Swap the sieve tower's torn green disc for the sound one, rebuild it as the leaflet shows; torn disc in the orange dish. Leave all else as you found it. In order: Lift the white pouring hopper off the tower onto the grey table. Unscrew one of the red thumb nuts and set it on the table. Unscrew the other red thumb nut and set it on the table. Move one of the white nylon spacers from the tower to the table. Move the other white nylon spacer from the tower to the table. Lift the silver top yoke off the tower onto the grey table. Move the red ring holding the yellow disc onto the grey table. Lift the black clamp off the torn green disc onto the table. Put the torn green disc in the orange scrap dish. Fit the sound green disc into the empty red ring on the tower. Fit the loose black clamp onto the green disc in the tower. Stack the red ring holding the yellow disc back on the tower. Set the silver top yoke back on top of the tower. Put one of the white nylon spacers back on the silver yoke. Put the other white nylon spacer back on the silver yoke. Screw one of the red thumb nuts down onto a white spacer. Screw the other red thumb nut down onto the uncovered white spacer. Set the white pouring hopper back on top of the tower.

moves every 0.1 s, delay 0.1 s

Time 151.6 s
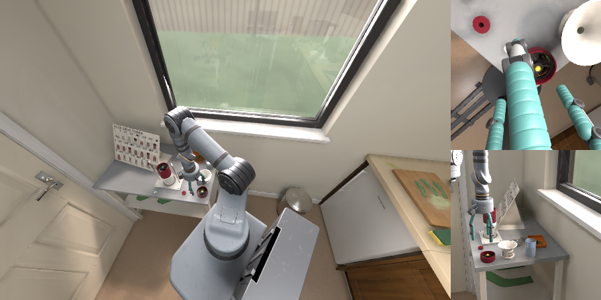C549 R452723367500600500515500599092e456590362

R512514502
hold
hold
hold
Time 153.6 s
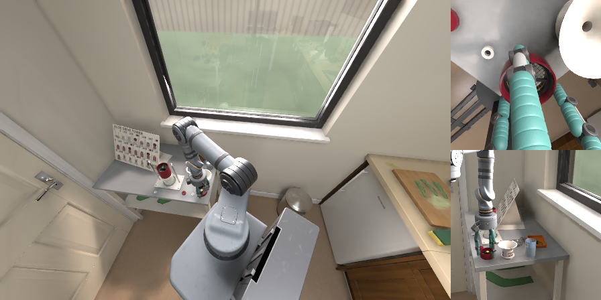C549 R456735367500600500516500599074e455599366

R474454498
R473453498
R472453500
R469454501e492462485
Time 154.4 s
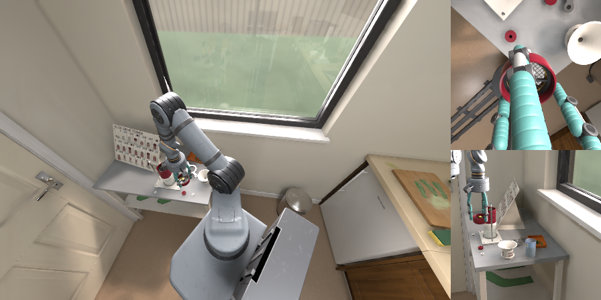C549 R433698368500600500516500599074e452570352

R460461511
R458466514500499500500
R456471518
R455481524
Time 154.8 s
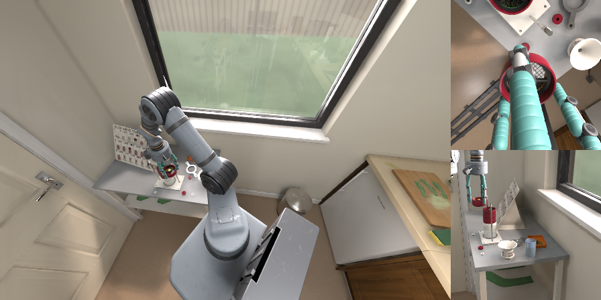C549 R416681372500600500516500599074e449565348

R457495529
R466516532
R478533532
R491537526
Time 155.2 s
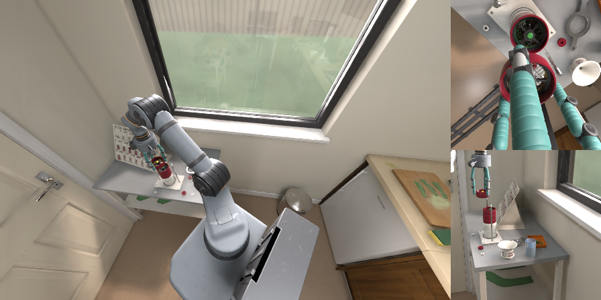C549 R399678384501600499516501599074e438574353

R499533518
R501524509
R501516503
R500508501
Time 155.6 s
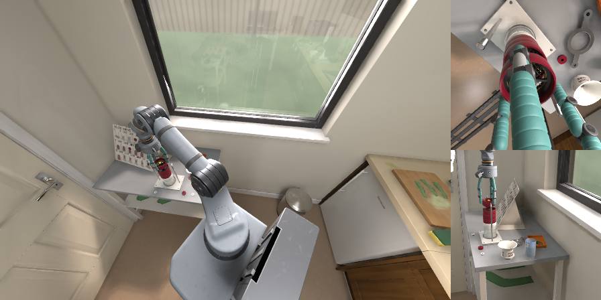C549 R397692392501600500516500599074e433586359

R500503500
hold
hold
R500505500
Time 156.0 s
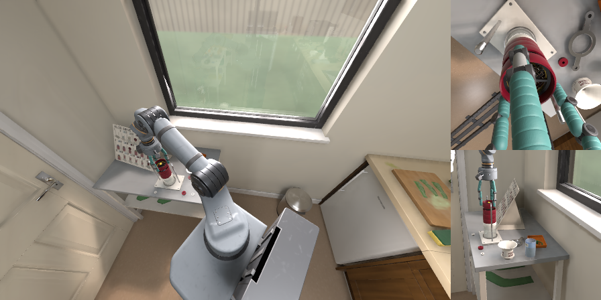C549 R397694392500600500515500599074e433587359

R500510500
R500510501
R500506501
R500502500500500501500
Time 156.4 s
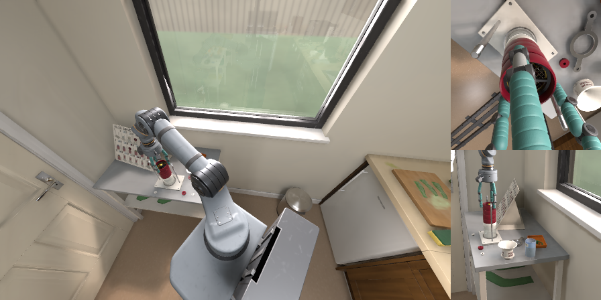C549 R397697392501600500515500599074e432589360

hold
hold
hold
R500501500500500500510
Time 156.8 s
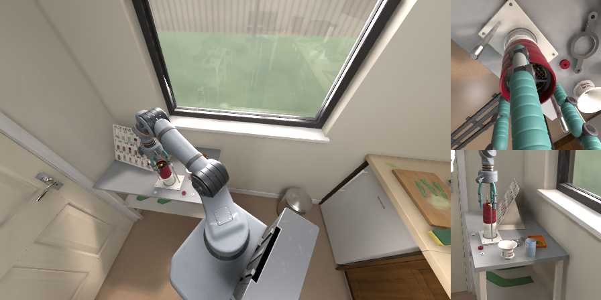C549 R397698392500600500515500599074e432589360

R500501500500500500506
R500500500
hold
R500493500500500500507
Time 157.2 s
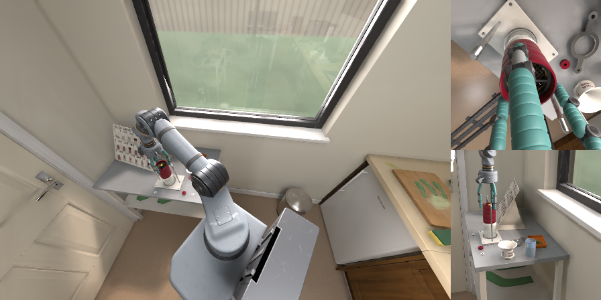C549 R397698392500600500515500599080e432589360

R500482500
R502476507500502500515
R506478519500506500500
R511484532500510500500
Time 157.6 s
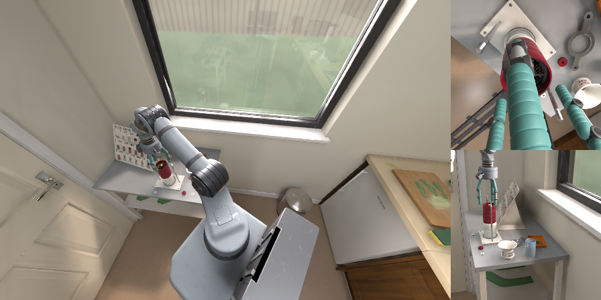C549 R397690394500600500518500598096e435585361

R518489541500513500500
R524498542499514500500
R529509539500514500500
R532520532500514500500
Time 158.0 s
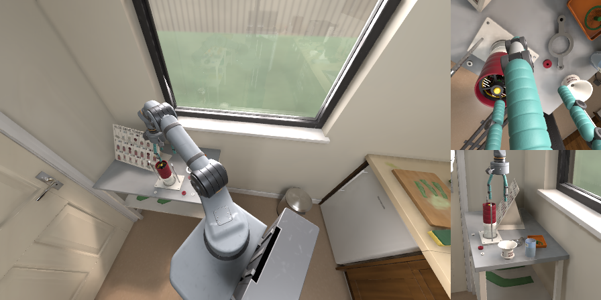C549 R405687409500600500534501594096e439589367

R532529526501514500500
R530537519501515500500
R527542512501514500500
R524545506500514500500
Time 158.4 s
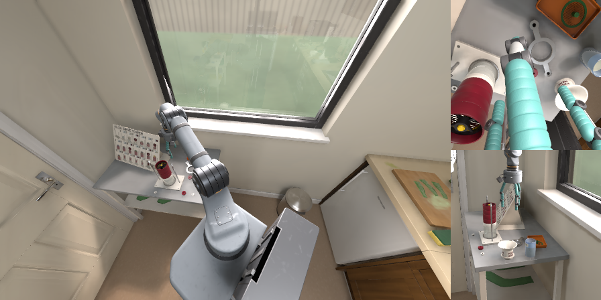C549 R420701421500600500556500583096e447600377

R521546501500514500500
R519548498501514500500
R517548494501514500500
R513544492501513500500
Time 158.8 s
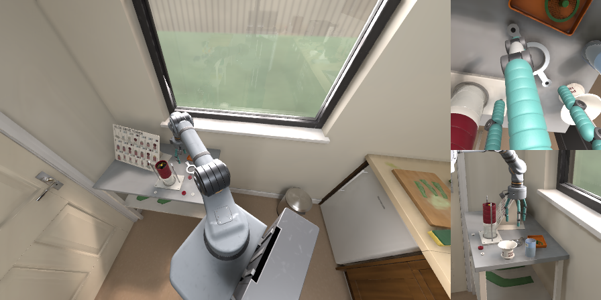C549 R429719421500600499571501571096e450609380

R509537492501511500500
R505524494501507500500
R502509498
R500501500500500500500
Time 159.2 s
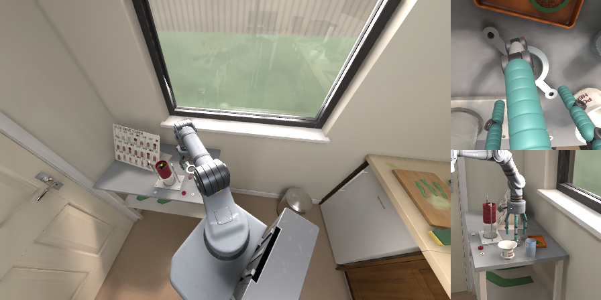C549 R433735418500600500581500558096e451618381

R500500500
hold
R500507500
R500520500
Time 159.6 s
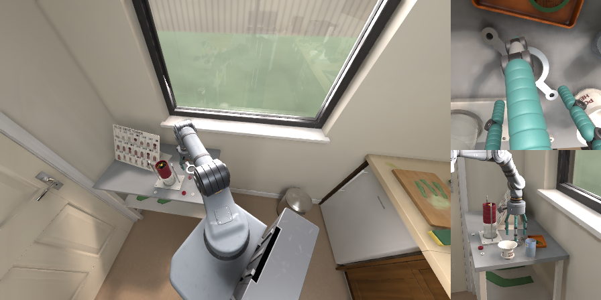C549 R433736418500600500581500558096e451620381

R500525501
R500520501
R500513501500500500479
R500509500
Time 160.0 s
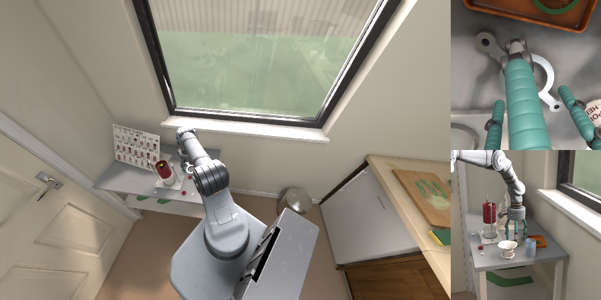C549 R433744418500600500581500558096e451629380

R500505500
hold
hold
R500500500501500500494
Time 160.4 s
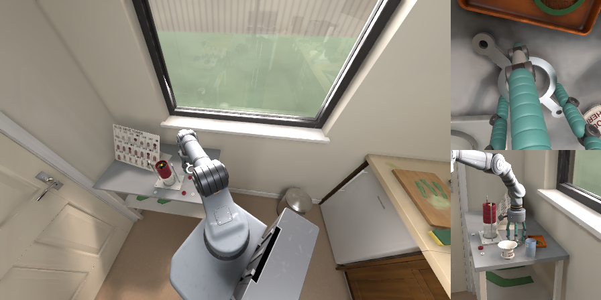C549 R433747418500600499581500558079e452632380

hold
hold
hold
R500493500
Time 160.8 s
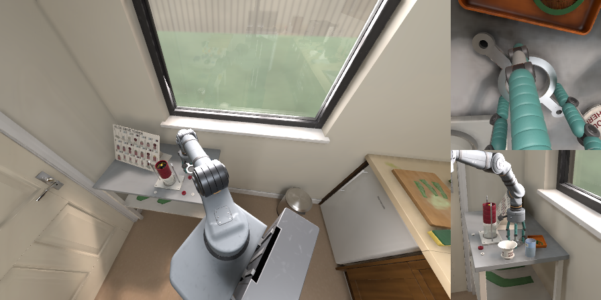C549 R433746418500600500581500558078e451631380

R500484500500499500500
R498472499499496500500
R498463498499492500500e502463502
R496454496500488500500
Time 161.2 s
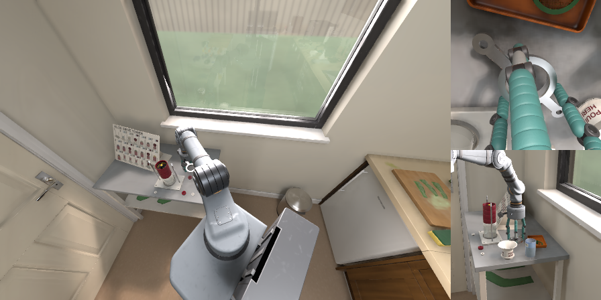C549 R433738418500600500578500562078e451619381

R494448494499487500500
R491444493499486500500
R488445491499486499500
R486447489499486499500
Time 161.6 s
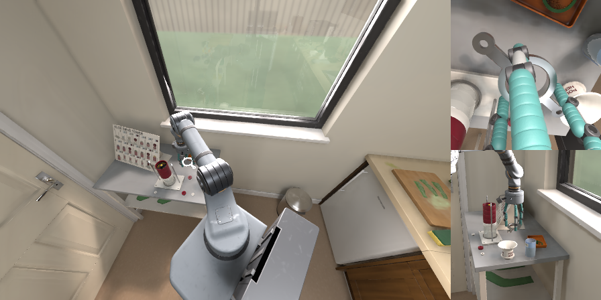C549 R430718416499600501567500575078e451602379

R484448488499485500500
R481449486499485500500
R478451483500486499500
R472457478500486499500
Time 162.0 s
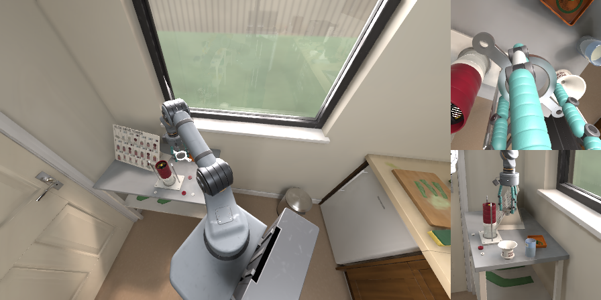C549 R422693410499600500547500588078e449582369

R466464475499485500500
R461478472499486500500
R458490470500486500500
R463502473500488500500e478507485
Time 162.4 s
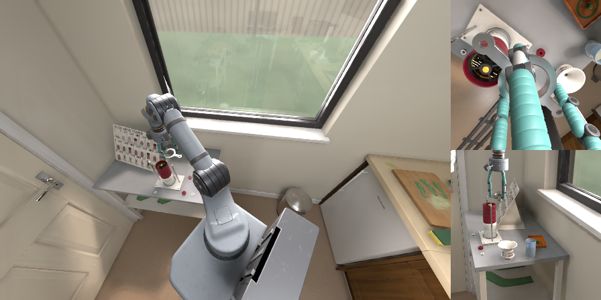C549 R407680399500600500527500596078e440577360

R472509479500491500500
R487513489
R496512498500498501500
R500508501
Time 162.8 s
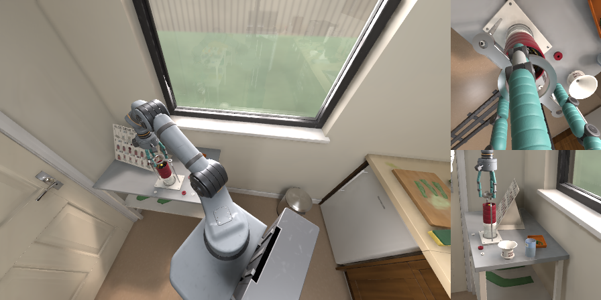C549 R397682392501600500516500599078e435580357

hold
hold
hold
hold
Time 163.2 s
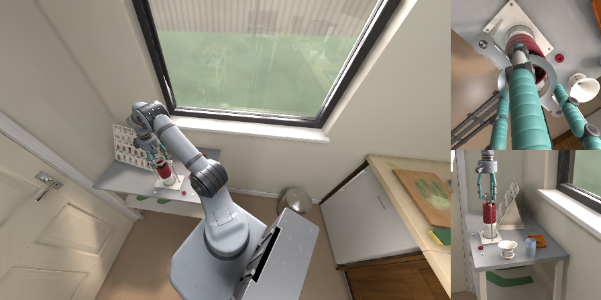C549 R397685392500600500515500599078e435581358

R501505500
R501512499
R500516499
R499517500
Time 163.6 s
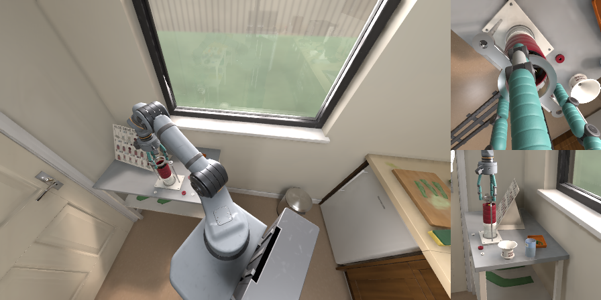C549 R397688392500600500515500599078e434583358

R500514501
R500509501
R500505500
R501504500
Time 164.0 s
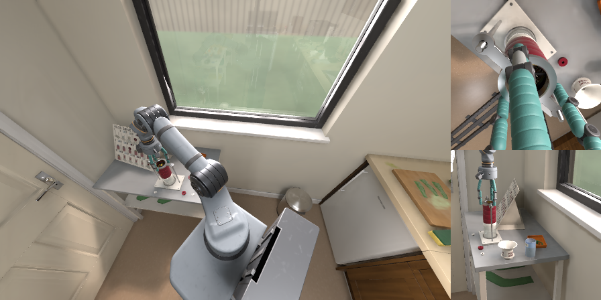C549 R397693392500600500515500599078e433586359

R500502500
hold
hold
R500500500500500500510
R500500500500500500506
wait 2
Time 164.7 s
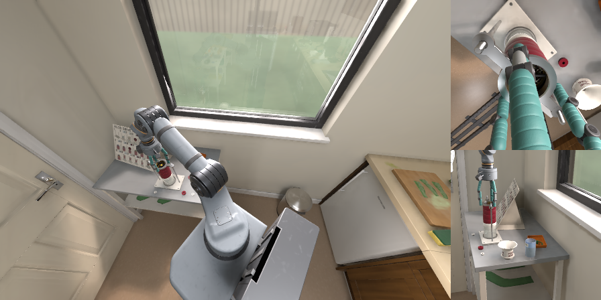C549 R397694392500600500515500599078e433586359

hold
hold
R500495500500500500508
R500487500
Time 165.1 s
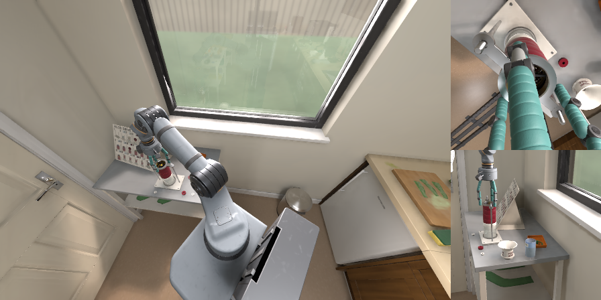C549 R397694392500600500515500599084e433586359

R499479496500500500460
R498473488500501500460
R503473477500502500460
R514479467500503499460
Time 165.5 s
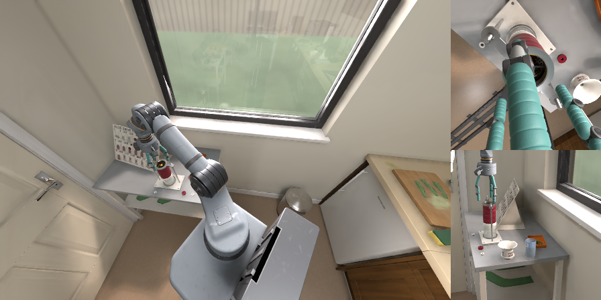C549 R396686389500600500516500599086e434580356

R525493464499503499460
R532510466499503500460
R535523473499503500500
R536531477499503499500
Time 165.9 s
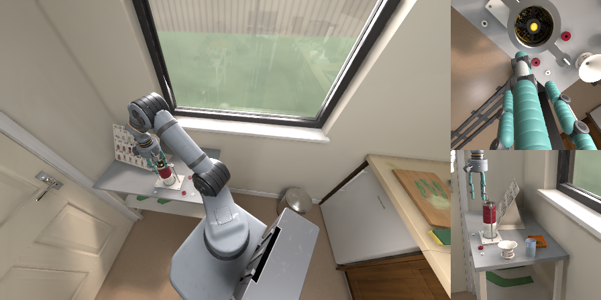C549 R405682375499600501520500598052e440569349

R535535481499503499500
R533536484500503500500
R532538487500503500500e500520509
R530540490500503500500e498526511
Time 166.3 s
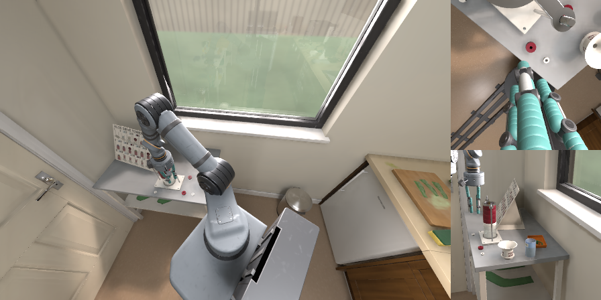C549 R420697366500600500524500597030e443571350

R529542494500503500500e498530514
R527543497499503500500
R525544500500503499500
R522545504500503500500
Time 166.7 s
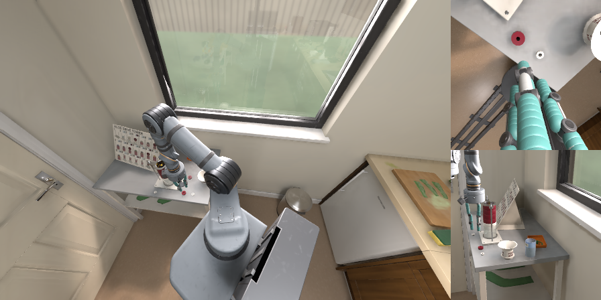C549 R434718362500600500529500596030e441588357

R518542507
R513535509500502500500
R508522508
R503509503
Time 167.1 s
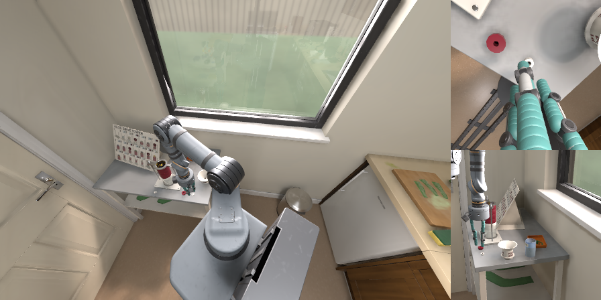C549 R442735365500600500533500595030e442603364

hold
hold
R500500500
R500506500
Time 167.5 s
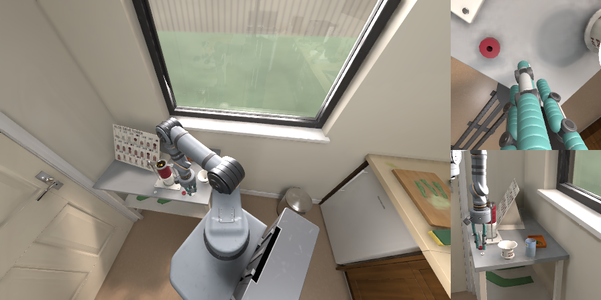C549 R442736365500600500533500595030e442603364

R499517500
R499521500
R500517500
R500511500500500501483
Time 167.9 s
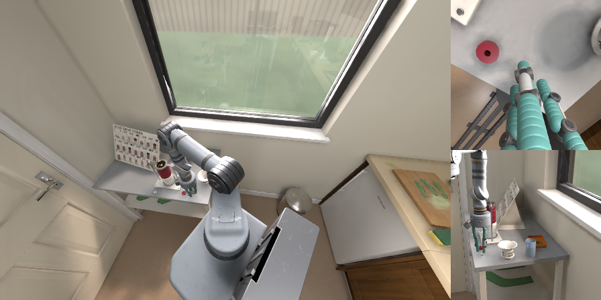C549 R442742365500600500533500595030e441609365

R500507500
R500504500
hold
hold
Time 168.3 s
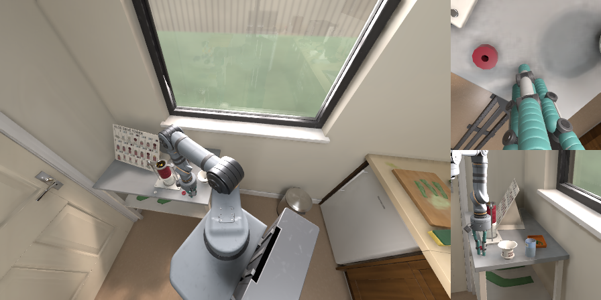C549 R442746365500600500533500594018e441613365

hold
hold
R500493500500500500506
R500484501
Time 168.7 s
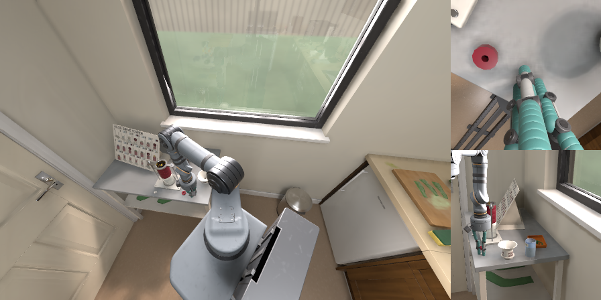C549 R442746365500600500533500595017e441612365

R497474503500502500500
R494466505500504499500
R490458507500505499500
R487453510500506500500
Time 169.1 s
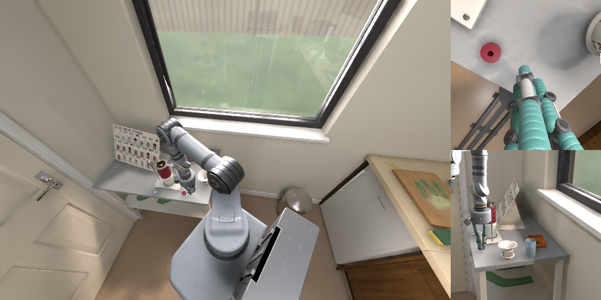C549 R440735367500600500535500593017e442602364

R486450512499506500500
R485450513499506499500
R484451513500506499500
R483451513500507500500
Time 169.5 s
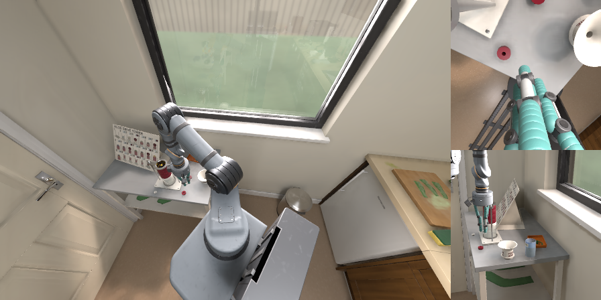C549 R434714372500600500543500590017e446583361

R483452513500507500500
R482452515499506500500
R481453516499506499500
R479454517500506499500
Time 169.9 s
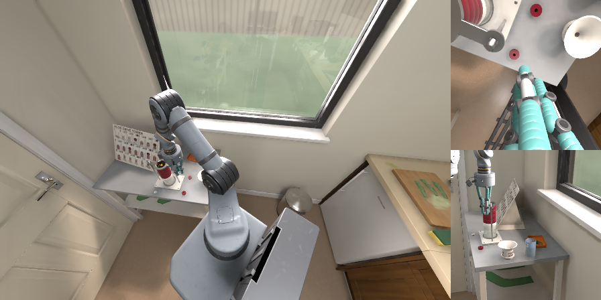C549 R427692378499600500552500585017e451569356

R475458520500506500500
R474468521500506500500
R481494516500506500500
R489518509501505500500
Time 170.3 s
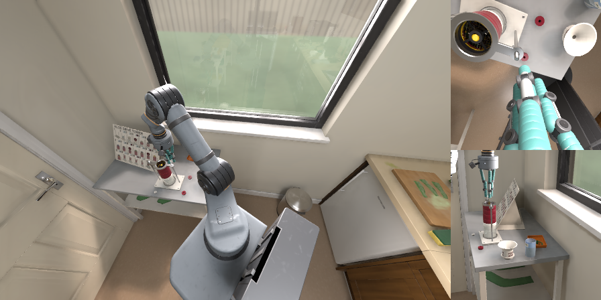C549 R418675386500600500560500580017e451565354

R496524504
R499516501
R500507500
hold
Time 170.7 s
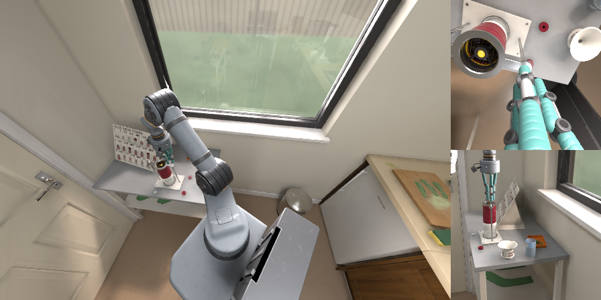C549 R415682388500600500563500578017e447570356

hold
R500506500
R500512500
R500514500
